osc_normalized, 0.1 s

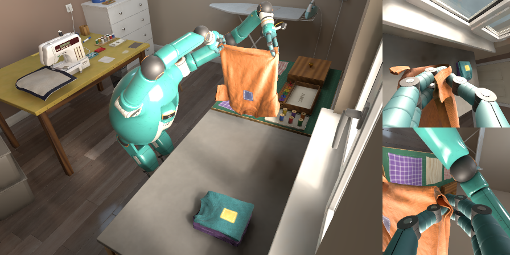R 352 234 496, 3 84 -54, -9 54 84, 0, tips 0 -5 146, 12 4 148, -12 3 147. L 621 236 498, 46 -59 -66, -14 -79 60, 0, tips 0 7 146, 12 -5 148, -12 -3 147. Base. Camera 936 -1022 1066, -42 66 -62, 86 50 -5

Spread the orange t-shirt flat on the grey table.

[0.000, 0.000, 0.000, 0.000, 0.000, 0.000, 1.00, 0.000, 0.000, 0.000, 0.000, 0.000, 0.000, 0.000, 0.000, 0.000, 0.000, 0.000, 0.000, 0.000, 0.000, 0.000, 1.00, 0.000, 0.000, 0.000, 0.000, 0.000, 0.000, 0.000, 0.000, 0.000, 0.000, 0.028, 0.000]
